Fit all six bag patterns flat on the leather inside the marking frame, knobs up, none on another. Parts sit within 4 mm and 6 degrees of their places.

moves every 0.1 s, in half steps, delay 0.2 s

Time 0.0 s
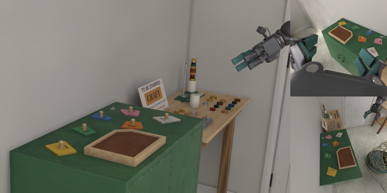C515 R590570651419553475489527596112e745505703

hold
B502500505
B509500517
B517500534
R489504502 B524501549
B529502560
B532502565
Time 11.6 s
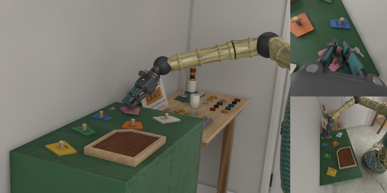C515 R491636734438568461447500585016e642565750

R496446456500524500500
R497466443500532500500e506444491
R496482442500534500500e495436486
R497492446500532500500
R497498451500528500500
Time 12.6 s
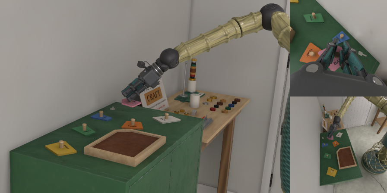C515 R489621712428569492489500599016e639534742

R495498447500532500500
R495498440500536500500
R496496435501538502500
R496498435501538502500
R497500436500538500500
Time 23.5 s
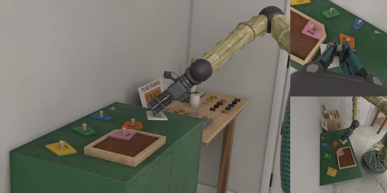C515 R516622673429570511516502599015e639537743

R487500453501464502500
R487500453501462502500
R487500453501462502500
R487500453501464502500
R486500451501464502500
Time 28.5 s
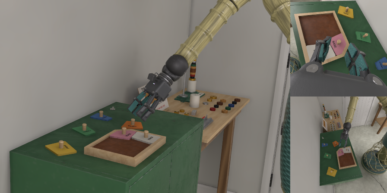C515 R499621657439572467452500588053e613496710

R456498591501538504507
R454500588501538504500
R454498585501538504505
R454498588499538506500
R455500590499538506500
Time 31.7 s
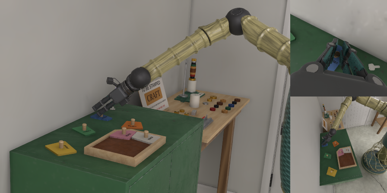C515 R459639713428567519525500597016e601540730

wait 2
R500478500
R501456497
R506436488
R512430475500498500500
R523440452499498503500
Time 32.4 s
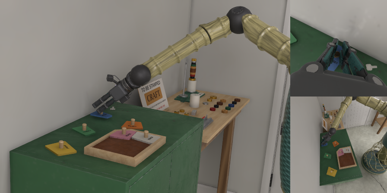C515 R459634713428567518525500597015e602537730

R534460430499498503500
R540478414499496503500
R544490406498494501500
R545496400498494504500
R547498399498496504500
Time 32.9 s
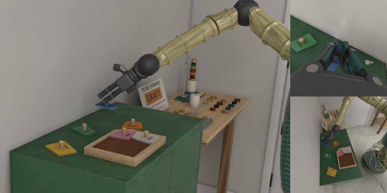C515 R467621699426566517523501597015e608529730

R548500401498496504500
R549500398498494504500
R549500398498494504500
R549500398497494502500
R548500401497494502500
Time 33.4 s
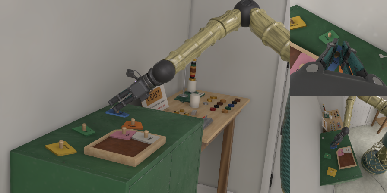C515 R480621672423563512518503598015e609531731

R547500402498496504500
R544502406499496503500
R542506410499496503500
R537516421499496503500
R532522434499496503500
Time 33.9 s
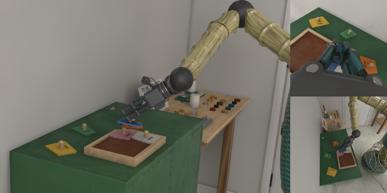C515 R493621645421561508514505599015e601531727

R521528454498496501500
R513532474
R505524489
R501512497
R500504500
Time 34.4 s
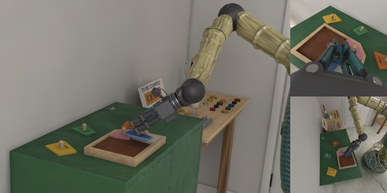C515 R500627630420560505511506599015e592536722

hold
hold
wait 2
R499502498
R497504499
R497510499
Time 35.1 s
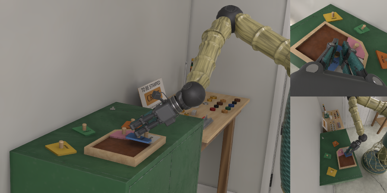C515 R500629630420560505511506599015e591537722

R500514500
R500510500
R500504500
R503500501
R504500499
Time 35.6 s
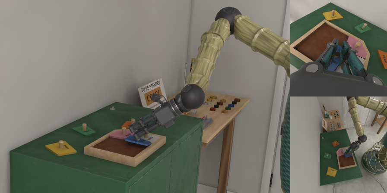C515 R500631630420560505511506599015e590539722

R502502499502500496500
R499504498506500491500
R495506496506500488500
R495508496506500488500
R499506498506500491500
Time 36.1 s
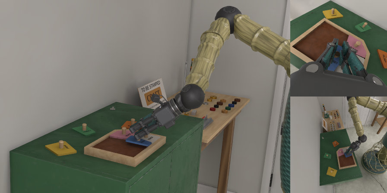C515 R500632630422562506511504599015e589537721

R499504498504500495500e491484487
Re494490492
hold
hold
hold
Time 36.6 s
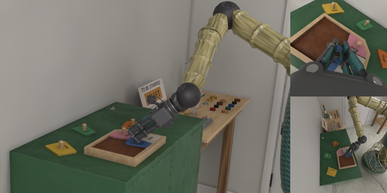C515 R499634629426567509511499599015e586533717

hold
R502500499500500500524
hold
R500500500
hold
hold
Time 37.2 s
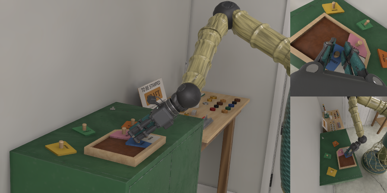C515 R500634629426567509511499599038e586533717

hold
R500478500
R501458504
R503446525499510498500
R504448548499520498511
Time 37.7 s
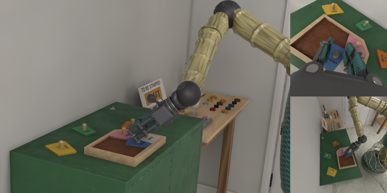C515 R499632629426567509511499599039e587532717

R502460574499530498500
R504480590499536498522
R506492596498538497500
R508498596498538497530
R507500595501538497500
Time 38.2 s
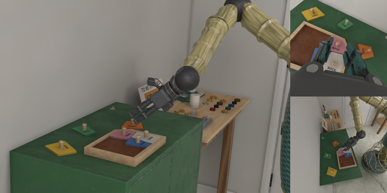C515 R501621647431568525534500594049e597525721

R507500595501540497500
R507502595499540496500
R507508590499538496500
R506512569501528497500
R504514544502520499500
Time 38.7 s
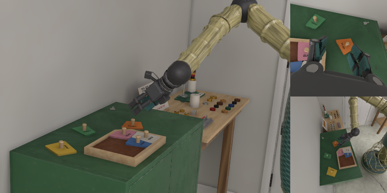C515 R503621673446571545564500576071e605526726

R502510520502510499500
R501504509
hold
R500500500500500500503
hold
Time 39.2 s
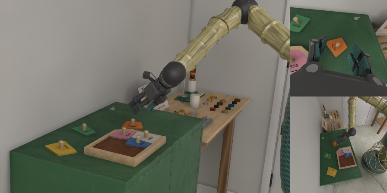C515 R504623682453571552573499568071e606527728

hold
hold
hold
R492510510500500500487
R482522523500500500465
R474538533
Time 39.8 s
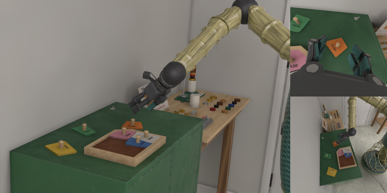C515 R504624682453571551573499568074e606528728

R469548536499502503500
R473548531
R479540522500500500500
R486530515
R490520510
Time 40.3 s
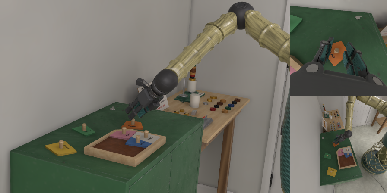C515 R497632689453571552574500567039e603534729

R493510505
R498504501
hold
R502498499
R500498500500500500461
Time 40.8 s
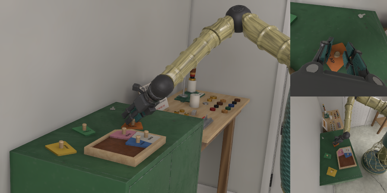C515 R494639692453571552574500567039e601537729

hold
hold
hold
hold
hold
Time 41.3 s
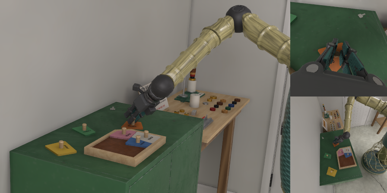C515 R494639692453571552574500567016e601537729

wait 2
R499478498
R499454498
R499436491500496500500
R496430481500490500500
R492442460499478498500
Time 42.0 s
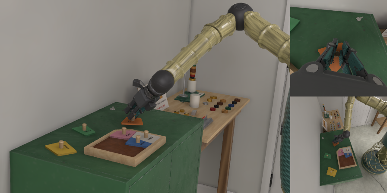C515 R494633692453571551574500568016e603534729

R486460441497468499500
R482480432496462501500
R481492430496462501500
R484498431496462501500
R483500429496460501500
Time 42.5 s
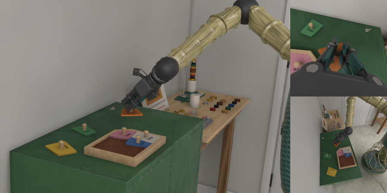C515 R491621679442573537554501584016e607528728

R484500431496460501500
R484500431496460501500
R484500431496462501500
R484502431496462501500
R482502432497462502500
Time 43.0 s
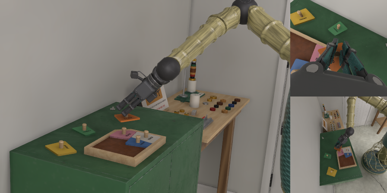C515 R486621660433573512521504598016e605528728

R484500431495460503500
R484500431494460502500
R485504433494462502500
R485512433497462502500
R486522437497466502500
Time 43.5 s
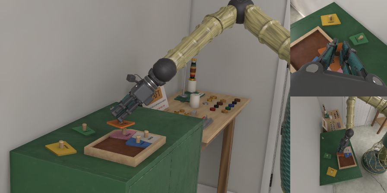C515 R482621642432572485486508599016e601527725

R491532455496476501500
R495536475497486502500
R498526490498492501500e489526505
R501512497
hold
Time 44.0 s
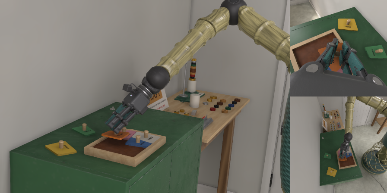C515 R479628630436570468464510593016e593528720

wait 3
R500500500
hold
R499502498
R499506498499500498500
R499510498
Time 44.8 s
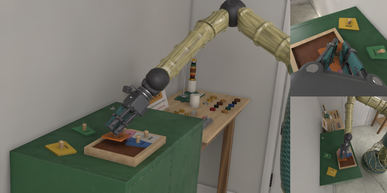C515 R479629630437570467463510592016e592530721

R499510498
R500508500
R500506500
R499502503
R498500504502500499500
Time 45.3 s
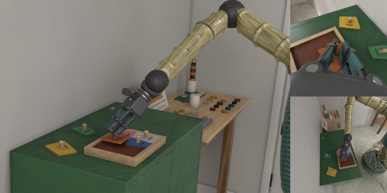C515 R479631630437570467463511592016e591532721

R500502500506500501500
R501504494509500503500
R501506494511500505500
R502508496512500504500
R502508496509502503500
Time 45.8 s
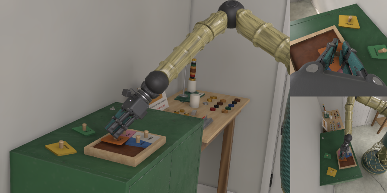C515 R479632630437571469463507593016e591532720

R501504497
R500502500501500502500
hold
hold
R499500498
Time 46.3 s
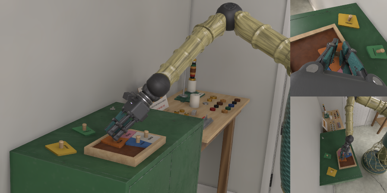C515 R479634629435571475464500593016e589534720

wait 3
R500502500
hold
hold
R500502500502500499524
hold
R499502498500500500500
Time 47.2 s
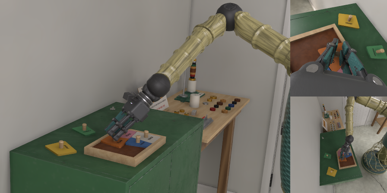C515 R479634630434571474463500593016e589535720

hold
hold
hold
R500478500
R499456503500502500500
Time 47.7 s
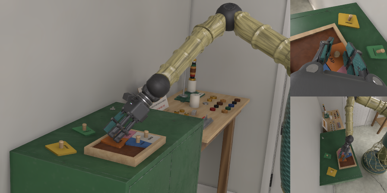C515 R479634630435571475464500593040e589535720

R489442520501510502500
R477444540501520502515
R466460563499530503500
R461480573499536503524
R459494577501538504500
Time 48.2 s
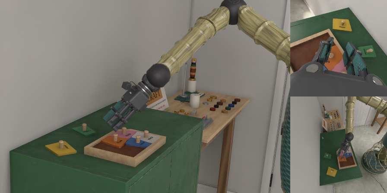C515 R477623634432571480471499596044e593527719

R457498578501538504507
R459504577501538504500
R461506573499538506500
R469510558501530504500
R479514536499520503500
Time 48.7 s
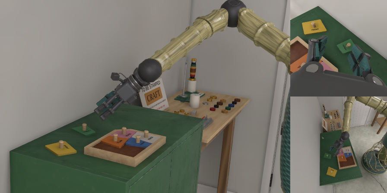C515 R466621655427569504504500600073e593531721

R490508517501510502500
R497504507
hold
hold
hold
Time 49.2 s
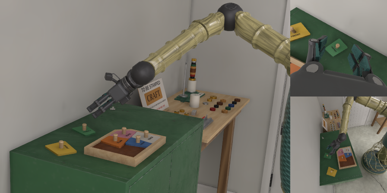C515 R461623664428567515521500598073e590535721

R487510502500500500488
R475522505500500500466
R460540508
R454550510
R460550508
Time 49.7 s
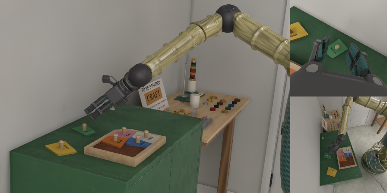C515 R457627665428567515521500598048e588536720

R467540506
R476528504
R482520503500500500500
R491510501
hold
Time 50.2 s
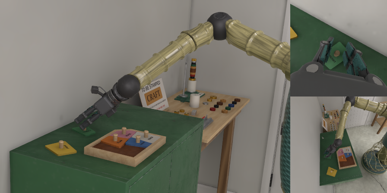C515 R448638667428567515521500598039e580544717

hold
hold
R499500498500500500461
hold
hold
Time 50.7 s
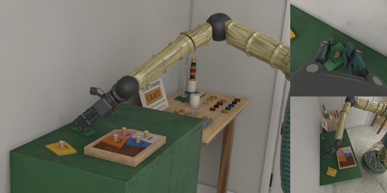C515 R447639668428567515521500598039e579545716

R502498499
hold
hold
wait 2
R500482500
R500462500
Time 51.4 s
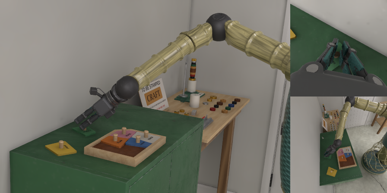C515 R447639667428567515521500598015e579545716

R503442493
R507436483500496500500
R515444463501492497500
R526458443502488496500
R534472426502484496500
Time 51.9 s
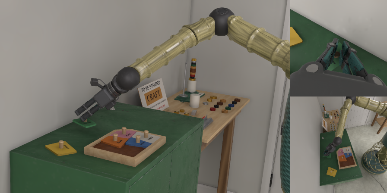C515 R448628666427567514519500598015e582538716

R538484418501484497500
R542494413499482496500
R542500410501480494500
R541500408501480494500
R541500408501482494500
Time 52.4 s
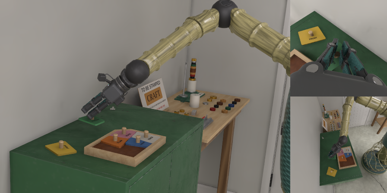C515 R457621646428569505506499600015e582531713

R540504414499482496500
R537510423501484497500
R532518434501486497500
R526524443499488496500
R517528461501490497500
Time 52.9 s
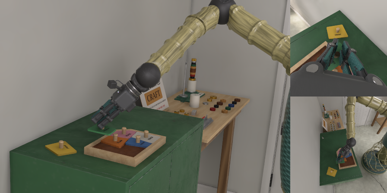C515 R468622623431572494489497599015e578527707

R510528479
R504520492
R502512499
hold
hold
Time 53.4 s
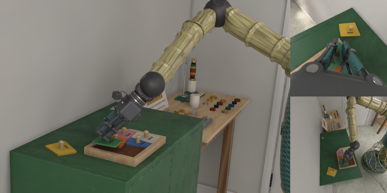C515 R472629614433573490482497598015e574530705

hold
R499502498499500498500
R499506498
R502512499
R502514499
R500512500
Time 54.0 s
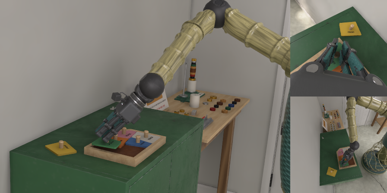C515 R472630614433574489482498598015e574531705

hold
R496502498
R495500496498500501500
R499502498498500504500
R503502501497500507500
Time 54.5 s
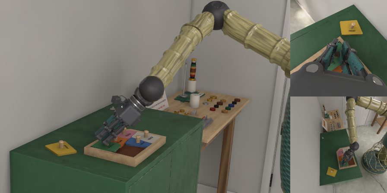C515 R471633614433574489482498598015e573533705

R503504501494500509500
R503504501494500509500
R503506501497500507500
R500506500499500506500
hold
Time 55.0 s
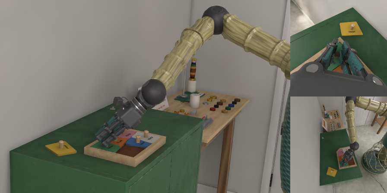C515 R472633614429569487482500598015e574538709

hold
R499502498499498498524
hold
hold
hold
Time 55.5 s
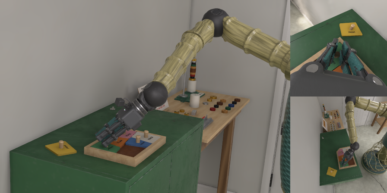C515 R472634614428568487482500598015e574540710

hold
hold
hold
R500498500
hold
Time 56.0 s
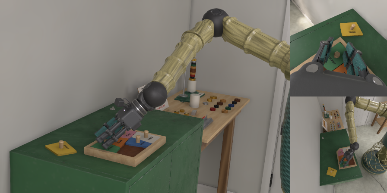C515 R472634614428568486482501598039e574540710

hold
hold
R500480500
R498460501
R486446505501496502500
R468444510501488502521
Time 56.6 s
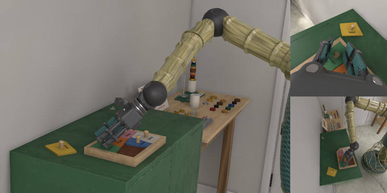C515 R471633614428568486482501598039e575539710

R443460523500478500500
R427480528500470500529
R432492528500472500500
R444498521500478500500
R454502517500482500500
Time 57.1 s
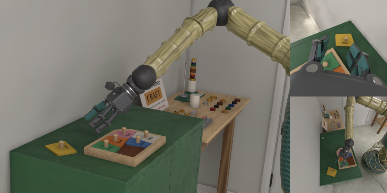C515 R463622618430567478470500595064e577528707

R461504517501484502500e476442427
R469504514501488502500e481464448
R477506509501492502500e490516500
R483510507500494500500e499562547
R488510508e502556545
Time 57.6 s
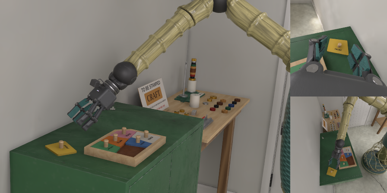C515 R448622623435567464451500587073e572514691

R493502505e501524519
Re501506504
hold
hold
R499502503
